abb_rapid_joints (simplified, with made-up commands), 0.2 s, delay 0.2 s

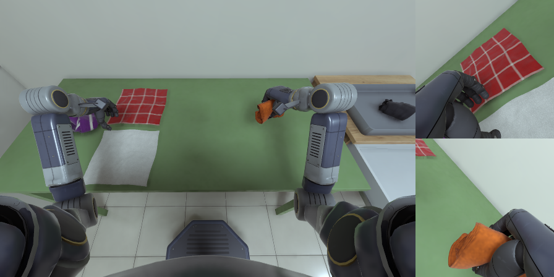R joints 35 33 -26 110 33 -93 -10, 518 -214 976, 17 6 -98, 93 33 18, 13, tips 13 26 125, 21 55 126, 4 53 126, -13 49 122, -28 49 109. L joints 54 39 -32 98 32 -93 -8, 508 374 932, 0 0 -100, -100 0 0, 52, tips 15 -14 124, 21 -80 125, 4 -80 125, -13 -81 122, -27 -83 109. Torso joints 562. Base. Head 0 56. Camera 104 3 1411, 56 0 -83, 0 -100 0
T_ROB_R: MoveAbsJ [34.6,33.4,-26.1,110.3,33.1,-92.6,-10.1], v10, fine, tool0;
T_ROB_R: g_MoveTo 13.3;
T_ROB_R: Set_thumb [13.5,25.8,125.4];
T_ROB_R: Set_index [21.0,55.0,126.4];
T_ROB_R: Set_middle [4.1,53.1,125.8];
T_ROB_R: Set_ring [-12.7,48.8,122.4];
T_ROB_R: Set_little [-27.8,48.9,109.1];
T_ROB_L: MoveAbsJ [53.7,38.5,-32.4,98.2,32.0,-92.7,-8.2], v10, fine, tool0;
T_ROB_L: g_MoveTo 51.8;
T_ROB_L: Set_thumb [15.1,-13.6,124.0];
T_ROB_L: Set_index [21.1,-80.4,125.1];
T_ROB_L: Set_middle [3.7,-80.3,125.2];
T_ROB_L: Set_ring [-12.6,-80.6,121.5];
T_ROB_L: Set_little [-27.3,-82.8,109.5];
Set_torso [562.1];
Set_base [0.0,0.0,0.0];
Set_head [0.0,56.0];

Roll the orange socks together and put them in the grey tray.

T_ROB_R: MoveAbsJ [34.5,33.4,-26.2,110.4,33.0,-92.6,-10.0], v300, fine, tool0;
T_ROB_R: g_MoveTo 0.0;
T_ROB_R: Set_thumb [14.8,33.6,124.1];
T_ROB_R: Set_index [21.0,50.8,124.7];
T_ROB_R: Set_middle [4.3,50.6,124.7];
T_ROB_R: Set_ring [-12.2,46.7,121.5];
T_ROB_R: Set_little [-27.5,48.7,109.1];
T_ROB_L: MoveAbsJ [53.8,38.5,-32.4,98.1,32.1,-92.7,-8.3], v300, fine, tool0;
T_ROB_L: g_MoveTo 52.2;
T_ROB_L: Set_thumb [15.2,-13.1,123.7];
T_ROB_L: Set_index [21.1,-81.4,124.5];
T_ROB_L: Set_middle [3.7,-80.7,124.6];
T_ROB_L: Set_ring [-12.7,-80.8,121.1];
T_ROB_L: Set_little [-27.2,-83.0,109.4];
Set_base [31.9,-102.1,0.1];
